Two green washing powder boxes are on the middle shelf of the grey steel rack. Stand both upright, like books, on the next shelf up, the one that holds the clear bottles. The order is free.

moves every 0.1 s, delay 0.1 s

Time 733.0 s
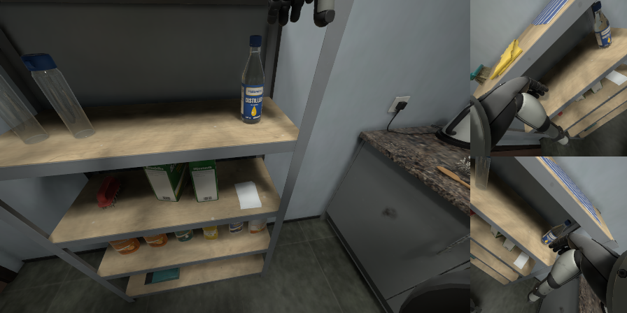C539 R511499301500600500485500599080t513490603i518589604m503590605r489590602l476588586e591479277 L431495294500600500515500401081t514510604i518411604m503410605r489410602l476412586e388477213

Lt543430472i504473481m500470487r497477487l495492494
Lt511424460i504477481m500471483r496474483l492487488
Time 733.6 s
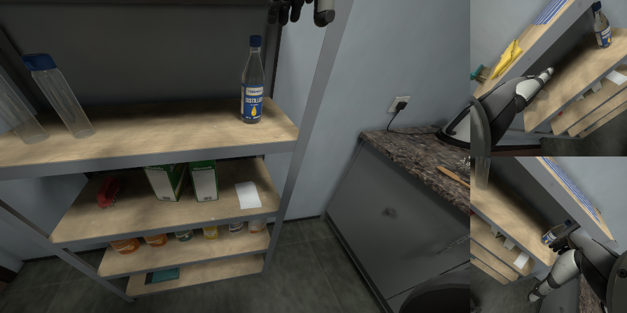C539 R511499301500600500485500599080t513490603i518589604m503590605r489590602l476588586e591479277 L431495294500600500515500401026t554417564i522382584m503375590r486382586l468400576e388477213

Rt506503501i500503499m500501500
Rt531522501i501508497m500508499r500503499
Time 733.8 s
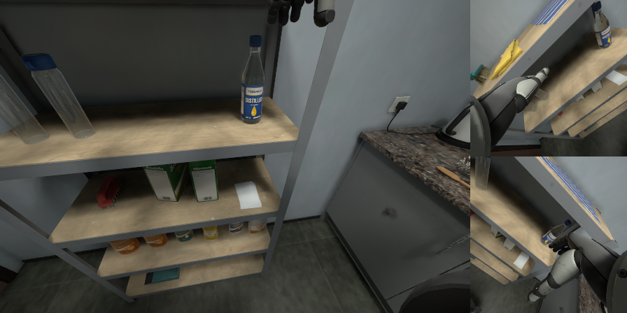C539 R511499301500600500485500599080t513490603i518589604m503590605r489590602l476588586e591479277 L431495294500600500515500401025t549414563i522382585m503372586r485379583l467399575e388477213

Rt549548489i503521488m500521494r499511496l498504498
Rt544570472i504527481m500528489r497524487l495508494 Lt501501500
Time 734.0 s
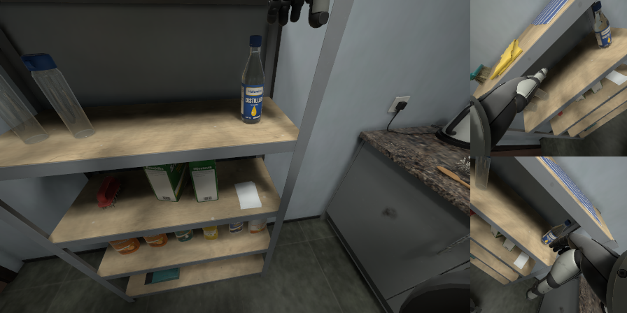C539 R511499301500600500485500599080t522494605i518592603m503592605r489590602l476588586e591479277 L431495294500600500515500401024t547413562i522382585m503371585r485378582l467399575e388477213

Rt511576460i504523481m500526486r496526483l492513488
Rt489555468i502514486m500519486l492512488 Lt500500501
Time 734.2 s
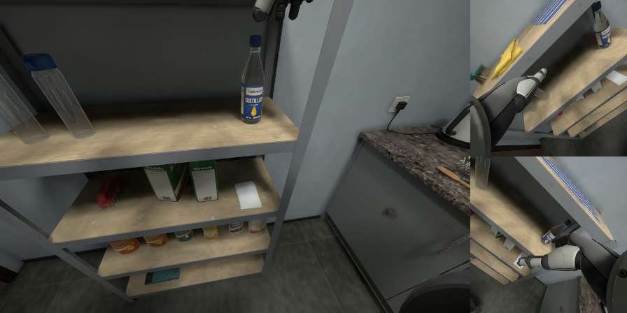C539 R511499301500600500485500599065t561530595i520607594m503609600r488601598l475590584e591479277 L431495294500600500515500401023t547413562i522382585m503371585r485378582l467399575e388477213

Ri501505494r498510491
Rt488511493m501506494r499504495
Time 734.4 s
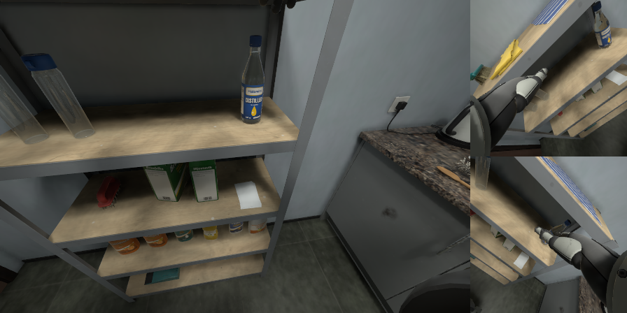C539 R511499301500600500485500599032t561575569i522618585m503623591r486617586l470598578e591479277 L431495294500600500515500401024t548413562i522382585m503371585r485378582l467399575e388477213

Rt492505498
R499503497498502499500r500501499 L498503500500500498500
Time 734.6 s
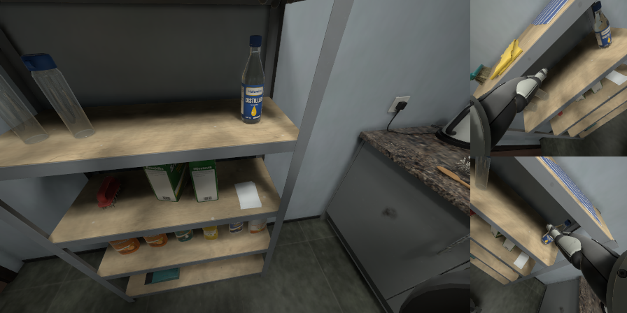C539 R511499301500600500485500599026t551585564i522618584m503628587r485621583l468600575e591479277 L431495294500600500515500401024t547413563i522382585m503371585r485378582l467399574e388477213

R497509493495505496500l499503497 L495508500500501496500
R494516488490509493500l499503496 L490515500500501493500
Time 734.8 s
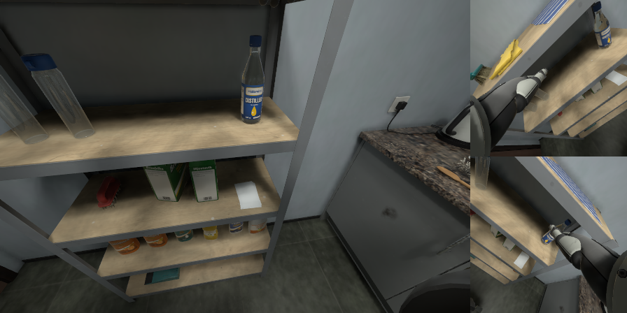C539 R511500300501600499486501599024t547587563i522618585m504629585r485621582l467601575e591479277 L431495294501600500515500401024t547413563i522382585m503371585r485378582l467399574e387478213

R492524483486512490500l499502497 L485522499500502489500
R490530478482516488500l500502498 L482527499500502486500
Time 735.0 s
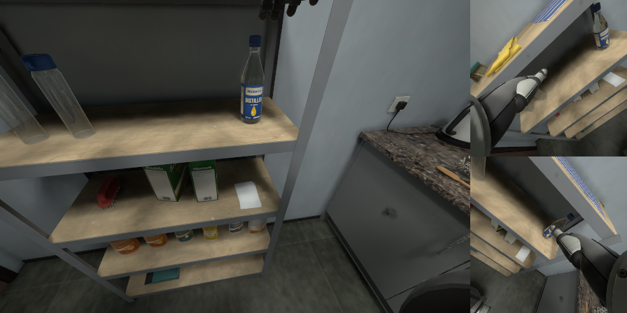C539 R510503297505600492493509599024t547587563i522618585m504629585r485622582l467602573e587477278 L429498294506600500514499401024t547413563i522382585m503371585r485378582l467399574e384482212

R489535474480519486500l500502497e465485508 L481530499500502485500
R488537473478520485500e462488510 L481532499500502484500
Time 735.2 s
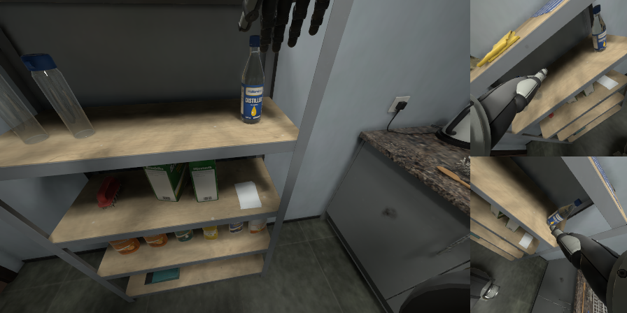C539 R509509292512597478506522597024t546587563i522618585m504629585r485622582l467602574e581474280 L426504294516599500512498401024t547413563i522382585m503371585r485378582l467399574e378490212

R489537472478520484500e461493513 L483533500500501484500
R489537474478520484500e462499517 L486534503499500485500
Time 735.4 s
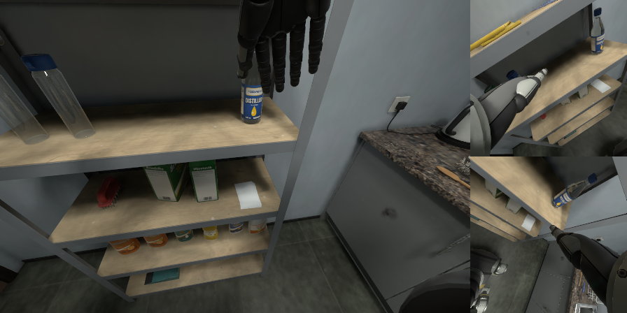C539 R506517286518590460524536590024t546587563i522618585m504629585r485622582l467602573e573471282 L422511294528596499510496401024t547413563i522382585m503371585r485378582l467399574e371502212

R490535475478520484500e464504518 L488535505498500486500
R491533477478520484500e467509520 L491537505498499486500
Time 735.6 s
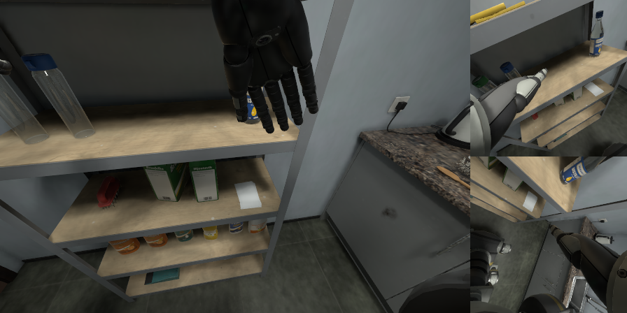C539 R504525279521579443542546579024t546587563i522618585m504629585r485622582l467602573e565471285 L420518295539592499510495401024t547413563i522382585m503371585r485378582l467399574e367515213

R492531479478520484500e469514522 L494539506497498487500
R492529482478520483500e473517523 L497541508497496488500
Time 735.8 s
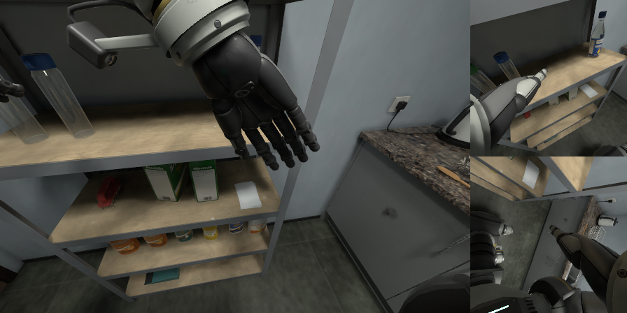C539 R502532273519566427559552563024t546587563i522618585m504629585r485622582l467602573e557472289 L418526295549587498509492401024t547413563i522382585m503371585r485378582l467399574e365528214

R493528484479519482500e474522524 L500542509497494489500
R493526486479518482500e476526524 L502543509496493490500
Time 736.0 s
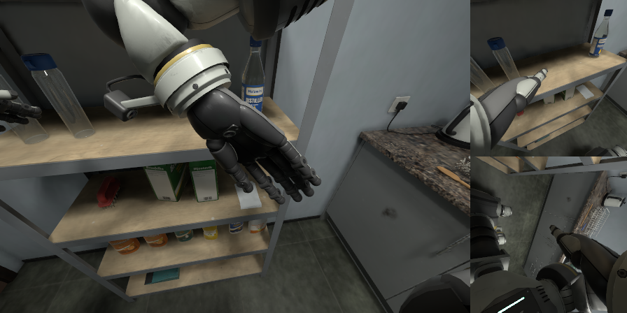C539 R500538269515550415574552543024t546587563i522618585m504629585r485622582l467602573e551476295 L417535297557582497511488401024t547413563i522382585m503371585r485378582l467399574e365539216

R492524488478518482500e479532525 L503543509496492491500
R492522490478517481500e489547532 L505543508497491491500
